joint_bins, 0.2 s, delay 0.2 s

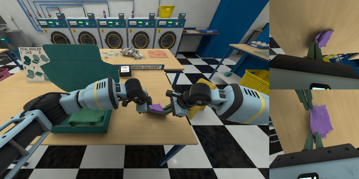R joints 102 56 -86 117 -102 60 -26, 493 -177 76, 24 38 -89, 97 -9 23, 10. L joints 100 13 -83 93 -111 70 -18, 505 -79 76, 17 -39 -90, 97 -8 22, 3. Torso joints 419. Base. Head 0 42. Camera 191 0 513, 74 0 -67, 0 -100 0

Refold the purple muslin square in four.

133 125 133 123 138 136 125 2 133 126 133 124 136 133 124 0 128 128 128 128 128 128
